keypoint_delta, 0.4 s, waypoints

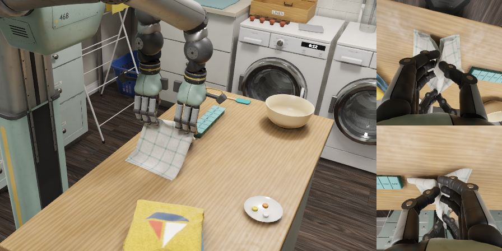R 37 592 1021, -5 100 -1, -35 -2 -94, 0, tips 0 -7 143, 23 6 145, 0 11 147, -23 6 145. L -76 592 1062, 3 100 -4, 35 2 94, 2, tips 0 7 143, 23 -8 145, 0 -13 146, -23 -8 145. Base. Camera 708, 3 50 87, 100 -6 0

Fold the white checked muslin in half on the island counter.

R511485507t500505498i500500500m500494498r500500500 L510485507499500497502501505t500497498i500500500m500506498r500501499 B500500500
